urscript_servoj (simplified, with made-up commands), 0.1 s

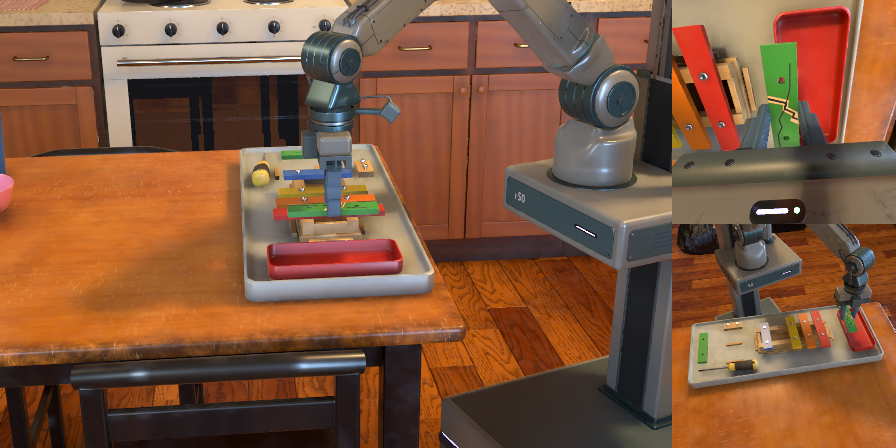R joints -3 41 15 77 -11 64 38, 650 120 112, 0 -1 -100, 33 94 -1, 31. Torso joints 405. Camera 1244 1421 630, -39 -85 -36, -91 42 -1
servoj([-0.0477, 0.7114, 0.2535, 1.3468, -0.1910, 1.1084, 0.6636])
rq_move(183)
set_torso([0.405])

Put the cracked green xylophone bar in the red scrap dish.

servoj([-0.1008, 0.7566, 0.2508, 1.2627, -0.1930, 1.1429, 0.7012])
rq_move(254)
